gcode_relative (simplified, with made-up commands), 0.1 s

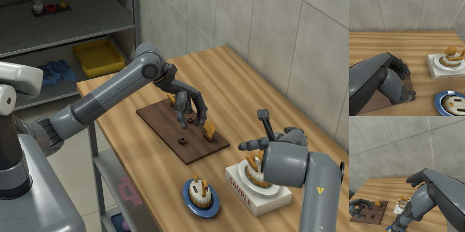R 571 -52 311, 2 81 -59, 99 -10 -11, 96, tips 17 -13 122, 29 106 124, 6 107 125, -18 107 121. L 594 277 127, -16 -57 -80, -96 -11 27, 40, tips 17 -18 123, 26 -75 124, 6 -75 124, -13 -40 66. Base. Camera -28 -659 1029, 41 67 -62, 86 -52 0

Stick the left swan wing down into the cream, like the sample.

T2 G91 G1 X18.0 Y13.8 Z-3.8 A-1.2 B1.3 C-0.5 S39.9
